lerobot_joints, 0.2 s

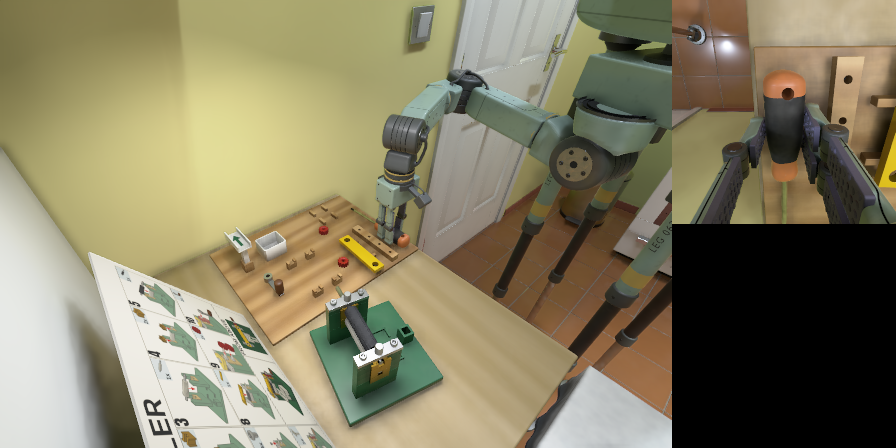R joints 82 97 -85 126 -81 90 -67, 592 -123 32, 0 0 -100, 93 36 0, 32. Torso joints 586. Base. Camera 895 415 532, -22 -75 -62, -96 29 -1
{"j1.pos": 82.1, "j2.pos": 96.7, "j3.pos": -84.6, "j4.pos": 126.0, "j5.pos": -81.4, "j6.pos": 90.4, "j7.pos": -66.7, "grip.pos": 27, "t1.pos": 585.9, "forward.pos": 0.0, "left.pos": 0.0, "turn_left.pos": 0.0}

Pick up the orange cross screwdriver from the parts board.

{"j1.pos": 82.1, "j2.pos": 96.7, "j3.pos": -84.6, "j4.pos": 126.0, "j5.pos": -81.4, "j6.pos": 90.4, "j7.pos": -66.7, "grip.pos": 0, "t1.pos": 585.9, "forward.pos": 0.0, "left.pos": -0.2, "turn_left.pos": 0.0}
